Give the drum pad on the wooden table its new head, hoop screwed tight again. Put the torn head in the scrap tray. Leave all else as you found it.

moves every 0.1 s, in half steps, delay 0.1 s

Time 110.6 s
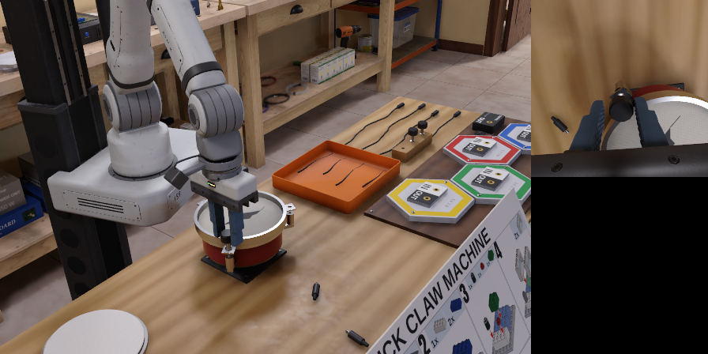C528 R476638454500600500442500582032e440524520

R500500500500618500500
R500500500500616500500
R500498500498616501500
R500500500498618501500
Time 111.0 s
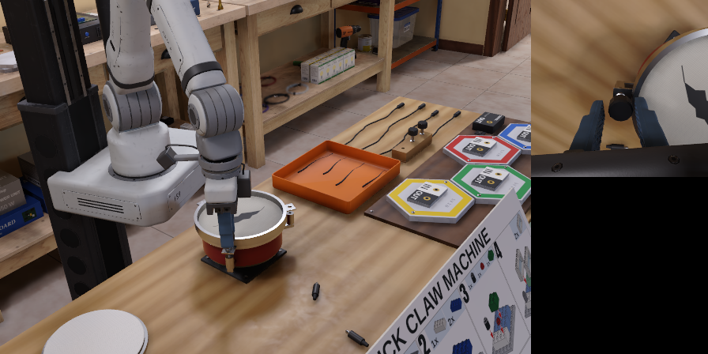C528 R476638454500600500521500598032e440524520

R500500500500610500500
R500500500500572500500
hold
hold
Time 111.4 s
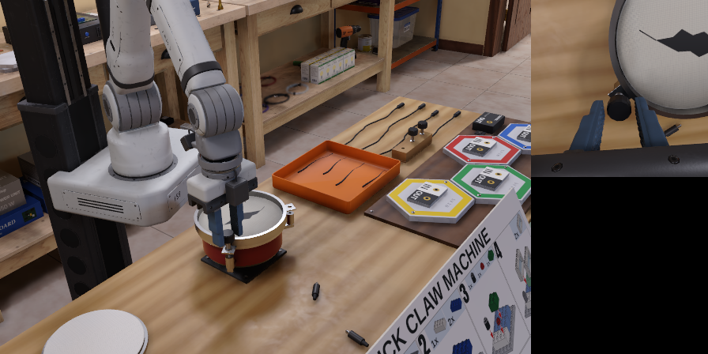C528 R476638454500600500575500566032e440524520

R500500500500500500468
hold
hold
hold
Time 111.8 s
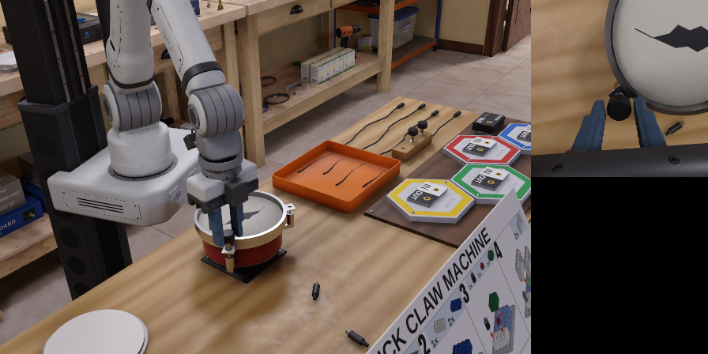C528 R476638454500600500575500566024e440524520

hold
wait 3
R501500502500454500500
R501500502500406500500
R500500500500384500500
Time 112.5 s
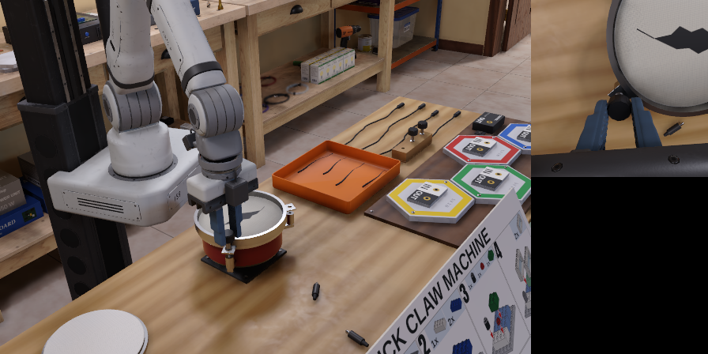C528 R476638454500600500560500580024e440524520

R498500501500384500500
R498500501500382500500
R498500499500382500500
R498500499502382499500
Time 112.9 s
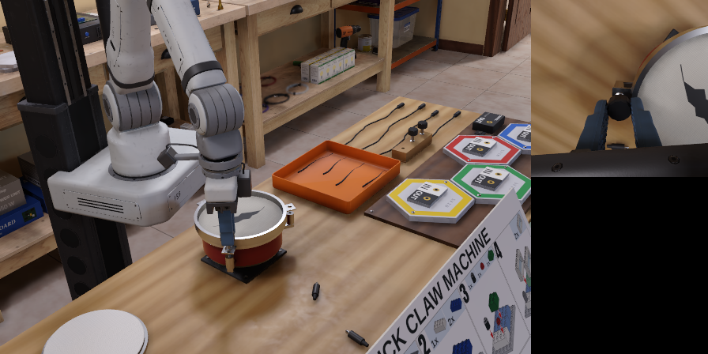C528 R477638454500600500481500598024e440524520

R499500498500382500500
R499500496500382500500
R499500496500382500500
R499500496500382500500
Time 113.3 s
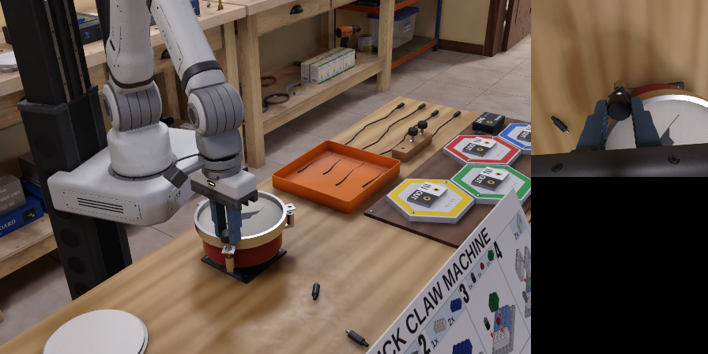C528 R476638455500600500415500552024e440524520

R501500496500382500500
R501500496500382500500
R503500495500382500500
R503500495500382500500
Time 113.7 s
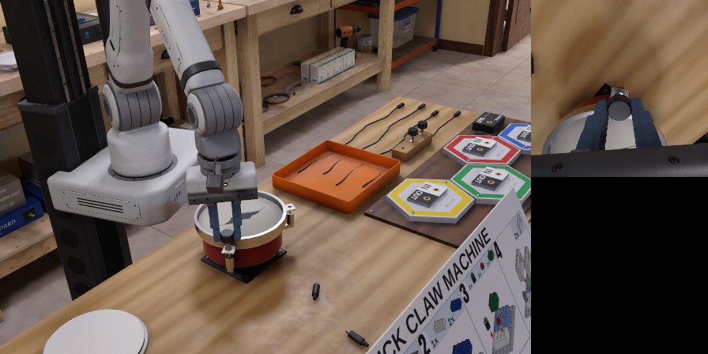C528 R476638455500600500404500472024e440524520

R503500495500382500500
R503500495500382500500
R505500497499382498500
R505500497499382498500
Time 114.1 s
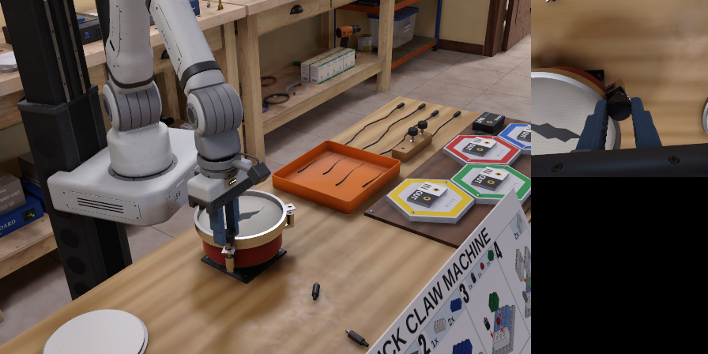C528 R476638455499600500457500410024e440524520

R505500497499382498500
R506500498499382498500
R506500498502382499500
R506500500502382499500
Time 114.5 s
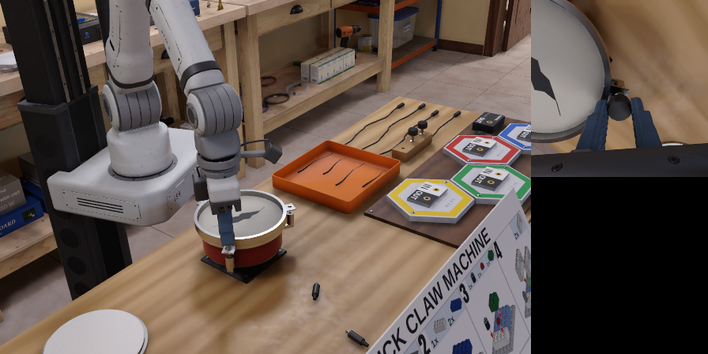C528 R476638454499600500538500407024e440524520

R504500501502382499500
R504500501501382498500
R504500501502382499500
R502500501502382499500
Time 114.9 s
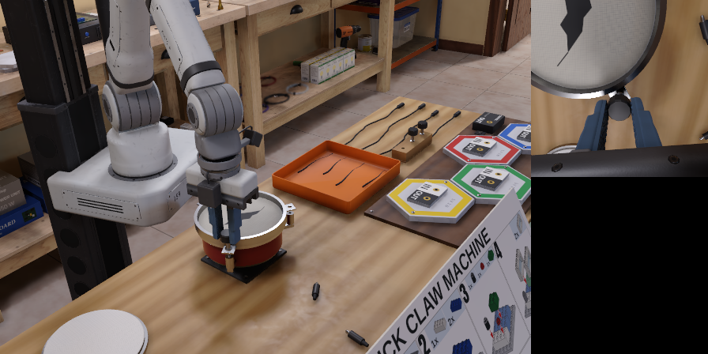C528 R476638454500600500594500466024e440524520

R502500501502388499510
R502500501502428499508
hold
R501500502500496500500
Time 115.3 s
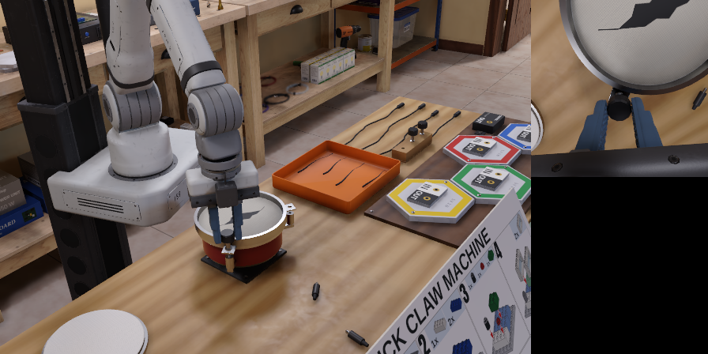C528 R476638454500600500596500528032e440524520

R500500500500508500500
R500500500500546500500
R500500500500588500500
R500500500500612500500
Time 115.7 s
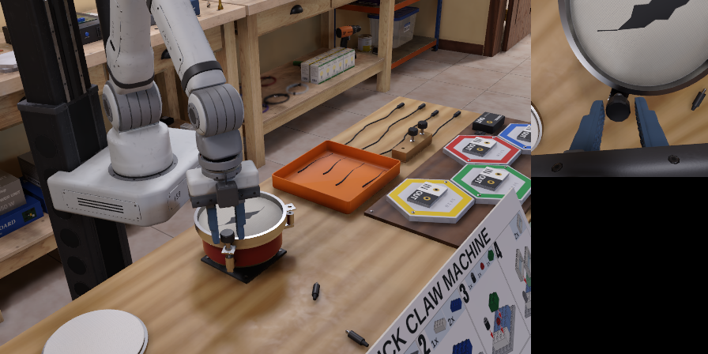C528 R476638454500600500600500508032e440524520

R500498500500618500500
R500500500500618500500
R500500500500618500500
R498500501500618500500
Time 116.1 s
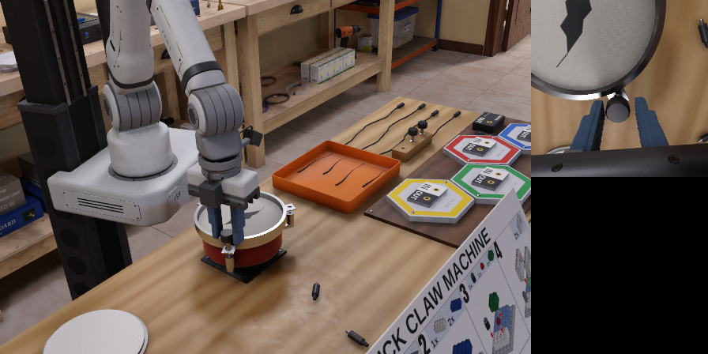C528 R476638454500600500573500432032e440524520

R500500500498618501500
R500500500498618501500
R500498500500618500500
R500498500500618500500
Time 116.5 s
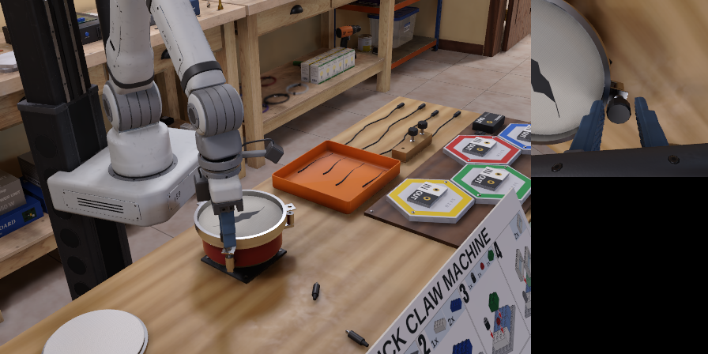C528 R476638454500600499498499400032e440524520

R500500500500618500500
R500500500500618500500
R500500500500618500500
R500500500500618500500
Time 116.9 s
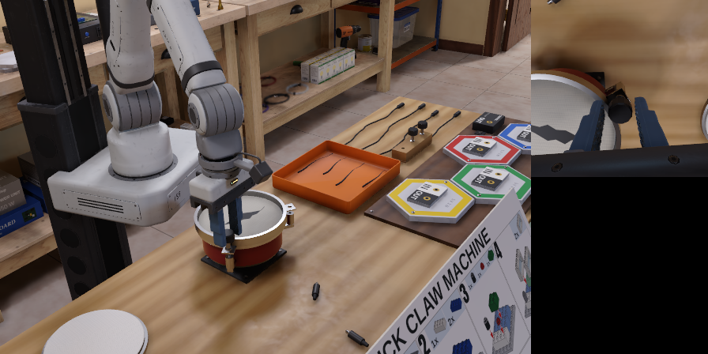C528 R476638454500600500425500434032e440524520

R500500500500616500500
R500500500500616500500
R500500500500618500500
R500500500500618500500
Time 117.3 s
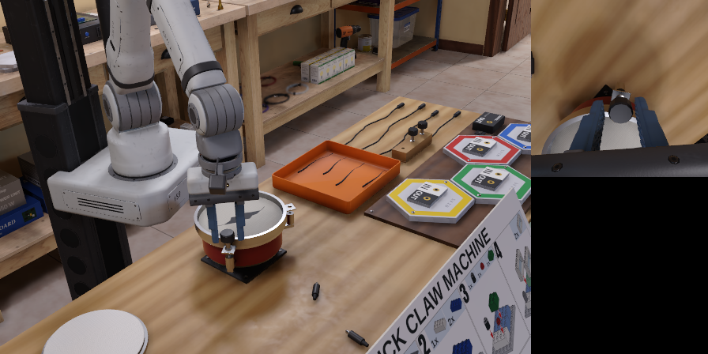C528 R476638454500600500401500511032e440524520

R500500500500618500500
R498498501500618500500
R500498500498618501500
R500500500498618501500
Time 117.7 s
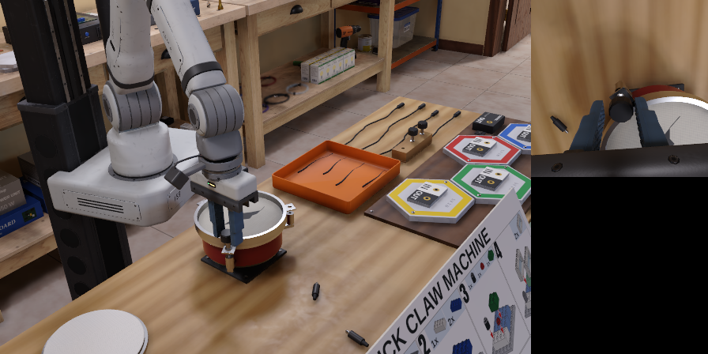C528 R476638454500600500442500581032e440524520

R500500500500618500500
R500500500500618500500
R500500500500618500500
R500500500498618501500
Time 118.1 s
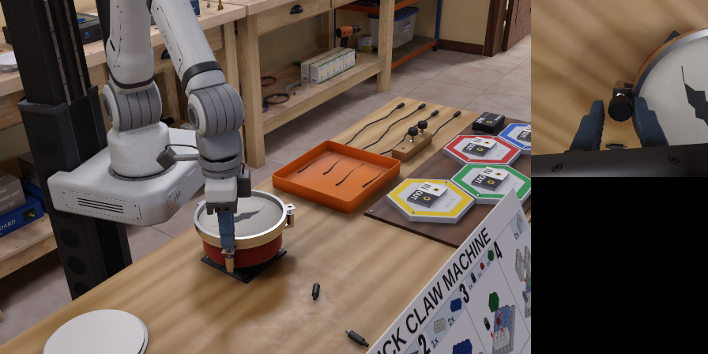C528 R476638454500600500521500598032e440524520

R500500500498610501500
R500498500500570500500
R500500500500528500500
hold
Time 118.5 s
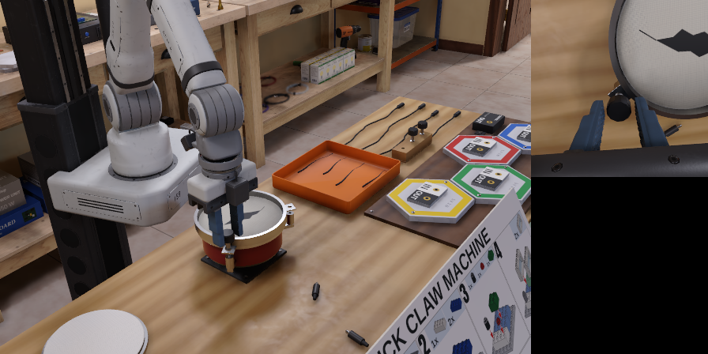C528 R476638454500600500574500567032e440524520

R500500500500500500468
hold
hold
hold
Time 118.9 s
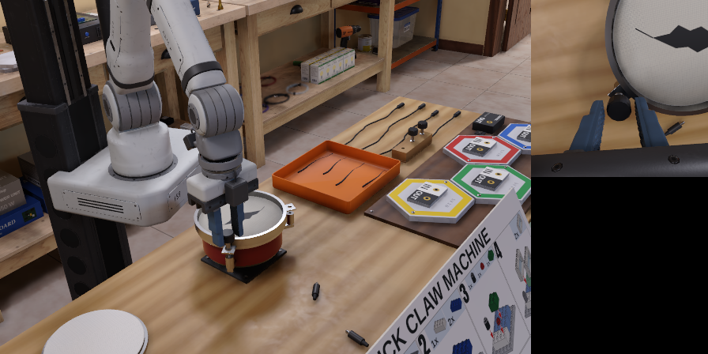C528 R476638454500600500575500566025e440524520

hold
hold
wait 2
R501500502500454500500
R501500502500408500500
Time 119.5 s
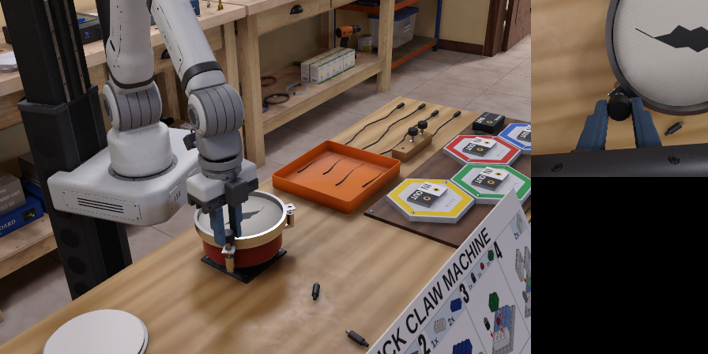C528 R476638454500600500567500574024e440524520

R498500501500384500500
R498500501500382500500
R498500501500382500500
R498500499500382500500
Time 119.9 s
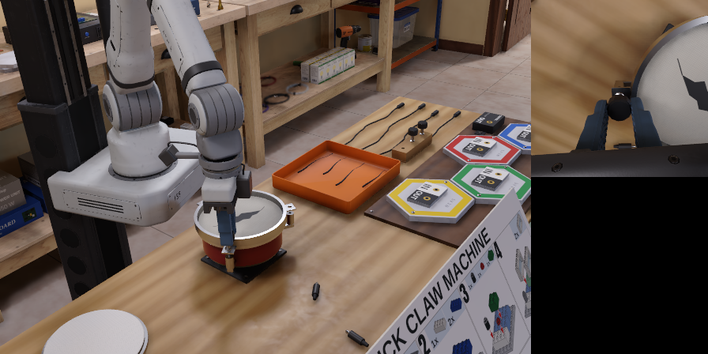C528 R477638454500600500491500600024e440524520

R498500499500382500500
R499500498500382500500
R499500496500382500500
R499500496500382500500
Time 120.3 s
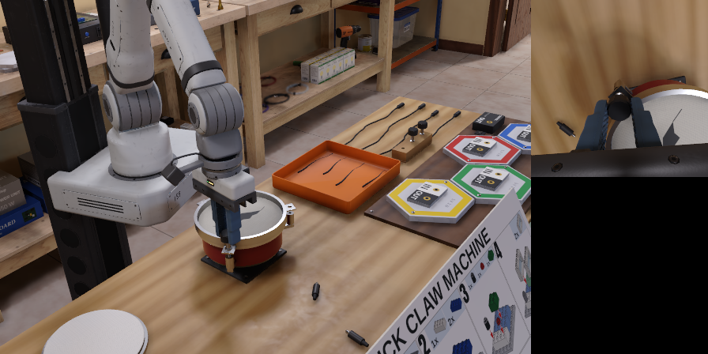C528 R476638455500600500420500560024e440524520

R499500496500382500500
R501500496500382500500
R501500496500382500500
R503500495500382500500
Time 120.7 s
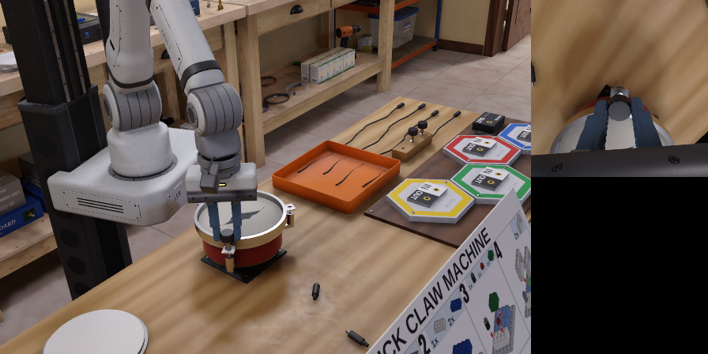C528 R476638455500600500402500481024e440524520

R503500495500382500500
R503500495500382500500
R505500495500384500500
R505500497500384500500
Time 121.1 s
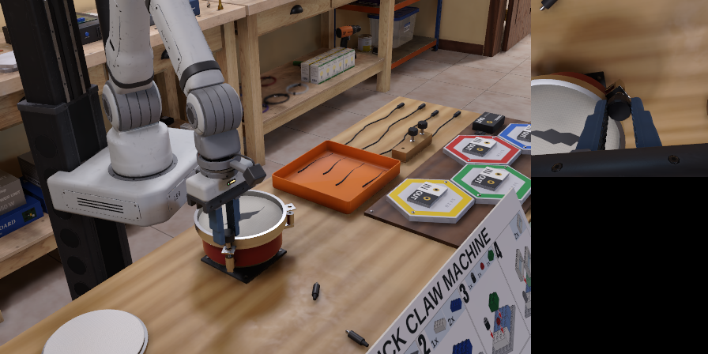C528 R476638455500600500448500415024e440524520

R505500497499382498500
R505500497499382498500
R506500498499382498500
R506500498501382498500
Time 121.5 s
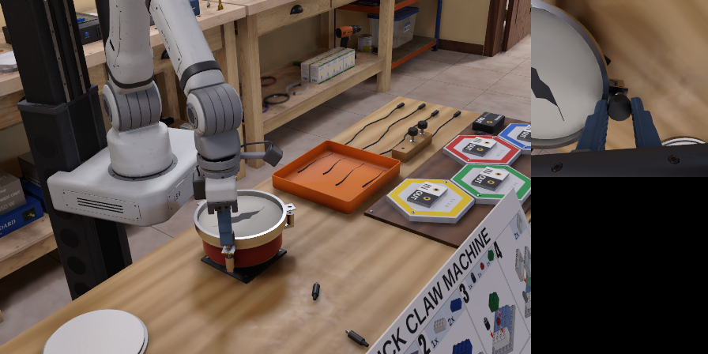C528 R476638454499600500528500404024e440524520

R506500500502382499500
R504500501502382499500
R504500501502382499500
R504500501502382499500
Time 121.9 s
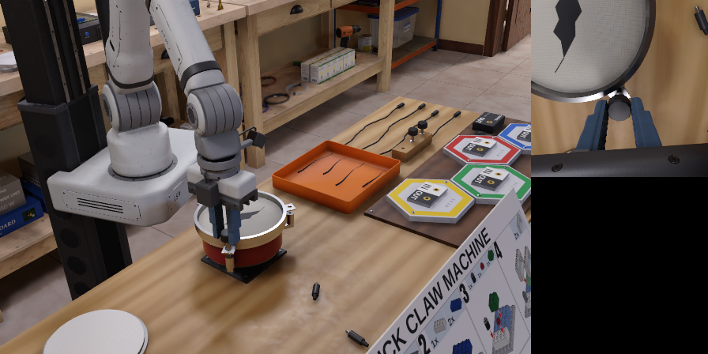C528 R476638454499600500590500456024e440524520

R502500501502382499500
R502500501502390499510
R502500501502428499508
hold
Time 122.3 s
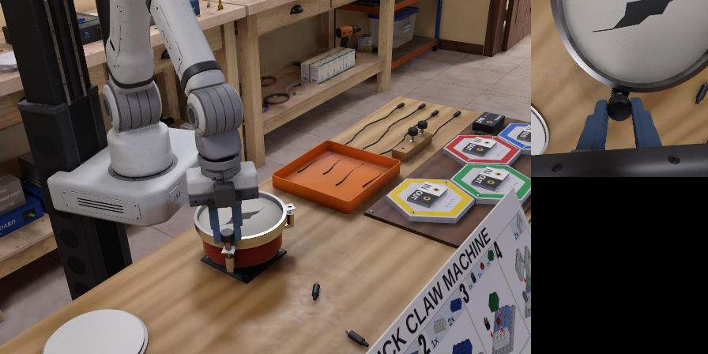C528 R476638454500600500597500526025e440524520

R501500502500494500500
R500500500500508500500
R500500500500546500500
R500500500500590500500
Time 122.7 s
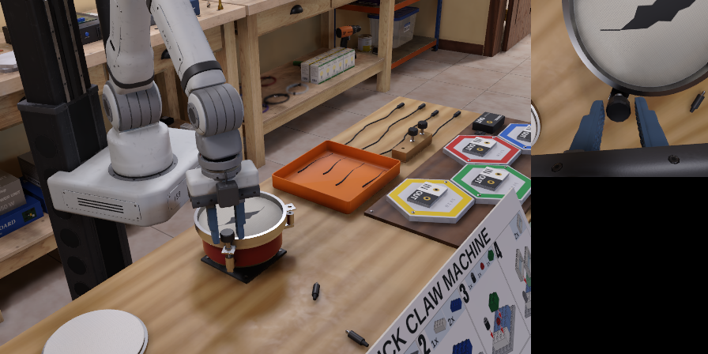C528 R476638454500600500599500517032e440524520

R500500500500614500500
R500500500500618500500
R500500500500618500500
R500500500500618500500
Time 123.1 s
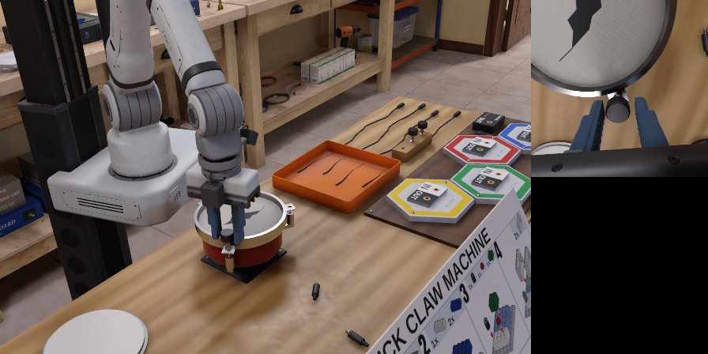C528 R476638454500600500580500439032e440524520

R498498501500618500500
R500500500500618500500
R500500500500618500500
R500500500501616502500
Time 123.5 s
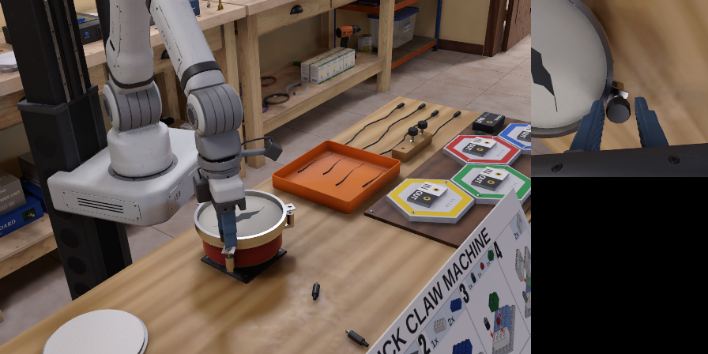C528 R476638454500600500508500400032e440524520

R500500500501616502500
R500500500500618500500
R500500500498618501500
R498498501498618501500
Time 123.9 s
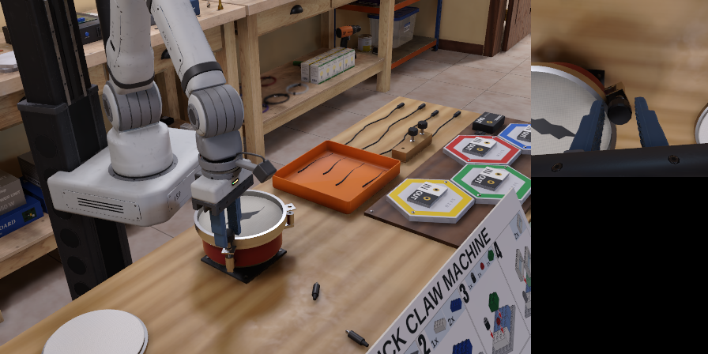C528 R476638454500600500432500427032e440524520

R500498500500618500500
R500500500500618500500
R500500500500618500500
R500500500500618500500
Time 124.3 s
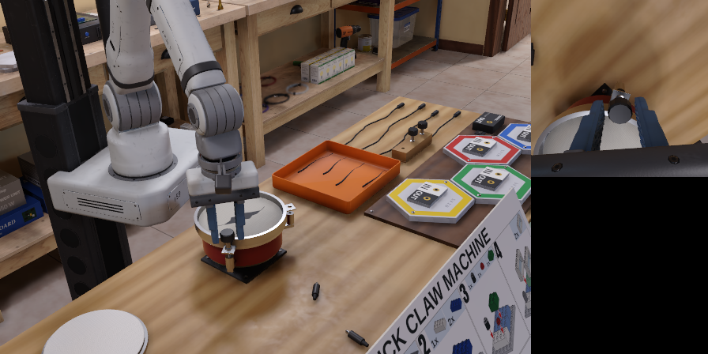C528 R476638454500600500400500501032e440524520

R500500500500618500500
R500500500500618500500
R500500500498618501500
R500498500498618501500
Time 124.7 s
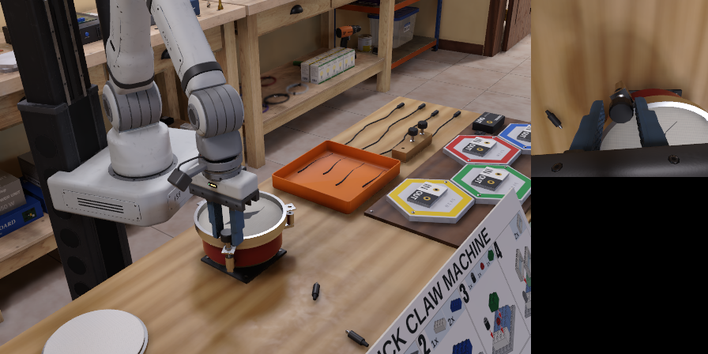C528 R476638454500600500434500575032e440524520

R500500500500618500500
R500500500500618500500
R500500500500618500500
R501498502498618501500
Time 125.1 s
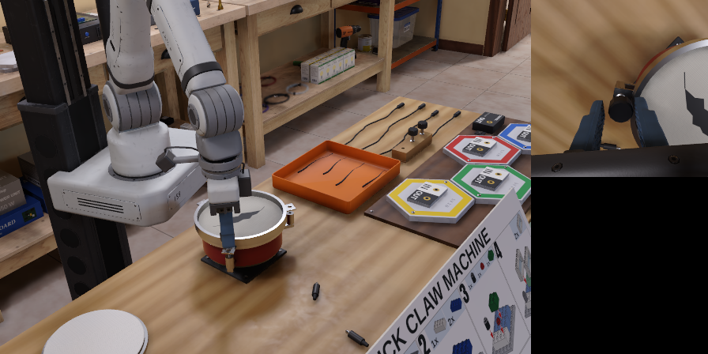C528 R476638454500600500512500599032e440525520

R500498500498618501500
R500500500500610500500
R500500500500570500500
R500500500500528500500
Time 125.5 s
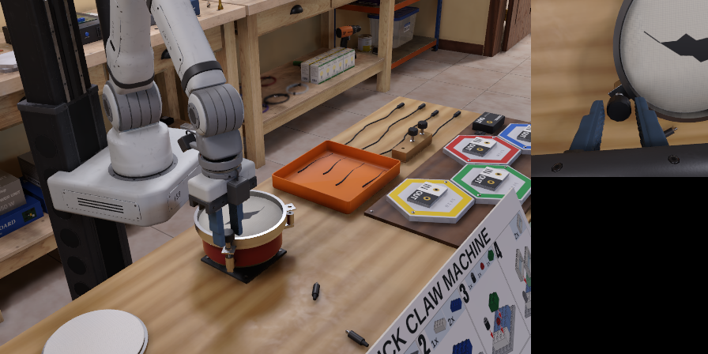C528 R476638454500600500574500568032e440524520

hold
R500500500500500500468
hold
hold
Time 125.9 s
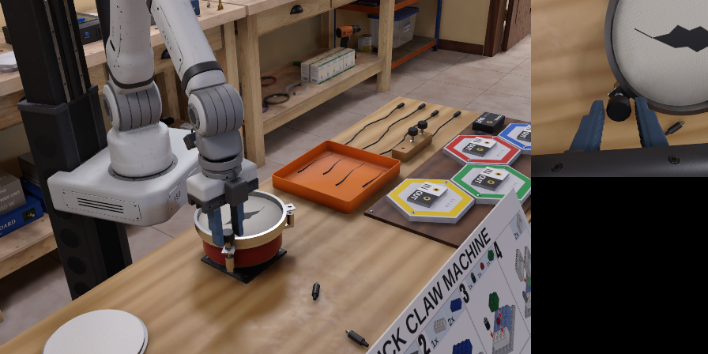C528 R476638454500600500575500566030e440524520

hold
hold
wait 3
R500500500500456500500
R500500500500410500500
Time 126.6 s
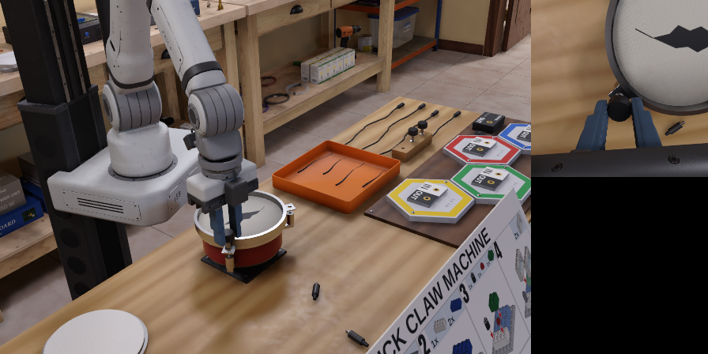C528 R476638454500600500574500567024e440524520

R500500500500388500500
R500500500500386500500
R500500500500386500500
R499500498500386500500
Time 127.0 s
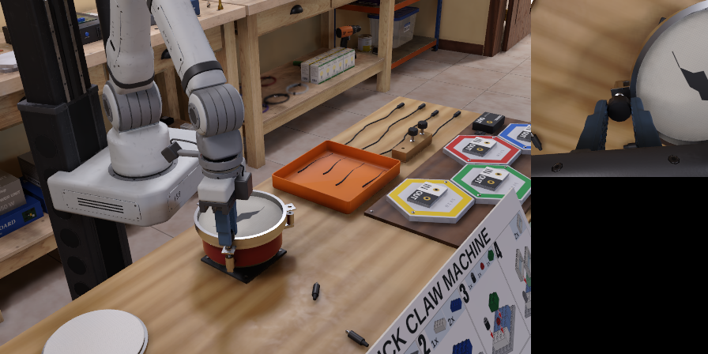C528 R476638454500600500505500600024e440524520

R499500498502386499500
R499500498502386499500
R499500498500386500500
R499498496500386500500
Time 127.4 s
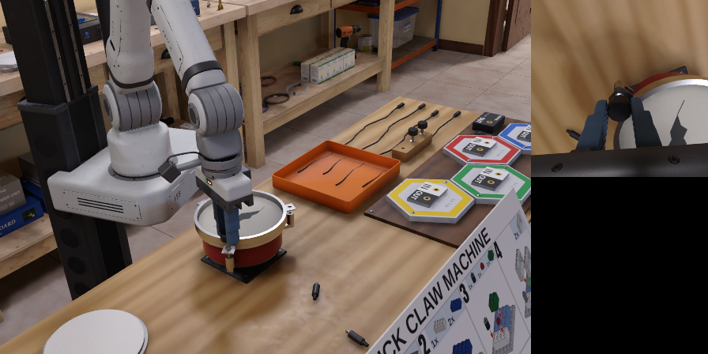C528 R476638455500600500431500573024e440524520

R499498496500386500500
R501498496500386500500
R501498496500386500500
R501498496500386500500
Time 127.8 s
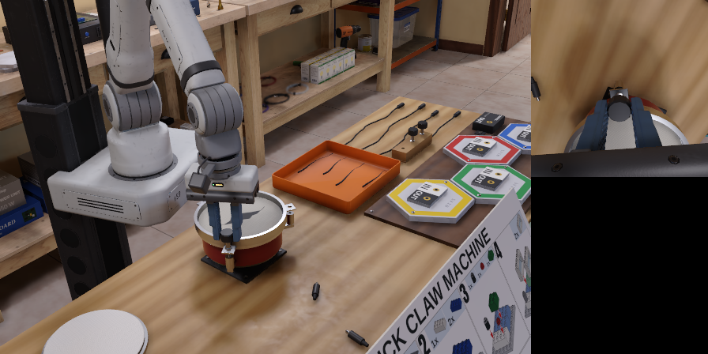C528 R476638455500600500400500500024e440524520

R503498495500386500500
R503498495500386500500
R503498495500384500500
R503498497500384500500
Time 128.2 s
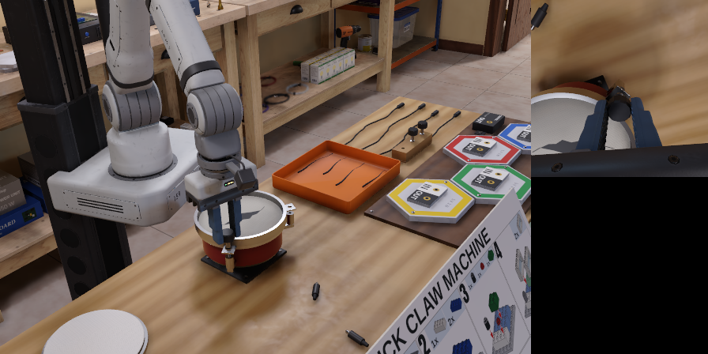C528 R476638455500600500431500428024e440524520

R505498497499386498500
R505498497499386498500
R506498498500386500500
R506498498502386499500
